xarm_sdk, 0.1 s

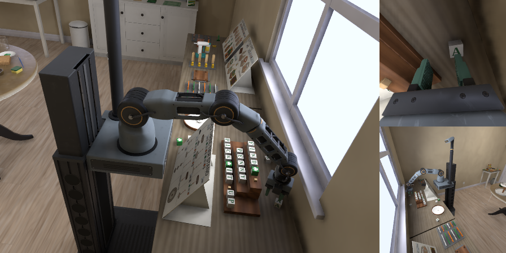R 645 -34 67, 3 8 -100, 93 -38 -1, 44. Base. Camera 257 -831 959, 0 80 -60, 99 7 10
arm.set_servo_cartesian([644.7, -34.2, 67.4, -179.6, -4.8, 67.7])
arm.set_gripper_position(401)
base.move(0.0, 0.0, 0.0)

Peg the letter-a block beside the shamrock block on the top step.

arm.set_servo_cartesian([659.4, -37.4, 54.8, -179.6, -4.8, 67.7])
